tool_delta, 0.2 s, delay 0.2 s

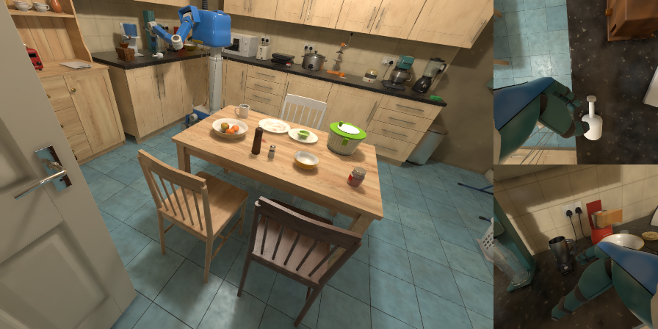R -710 354 3137, -71 56 -43, -52 0 86, 96, tips 15 -12 123, 21 106 124, 4 106 125. L -958 394 2540, -22 58 78, -14 -81 57, 36, tips 15 -21 124, 21 -72 126, 4 -72 125. Base. Camera 525, 7 58 81, 99 -12 0

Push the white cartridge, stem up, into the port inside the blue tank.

R500500500 L506462490502501464501t500500500i500500500m500500500
